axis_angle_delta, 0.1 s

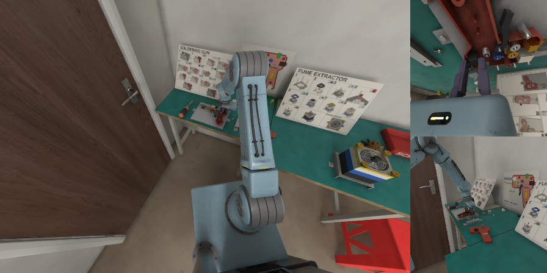R 650 -49 45, 16 -10 -98, 53 85 0, 18. Head -9 55. Camera 11 174 688, 57 -9 -82, -15 -99 0

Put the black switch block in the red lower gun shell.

position: 0.1 0.1 0.2; gripper: 2.9
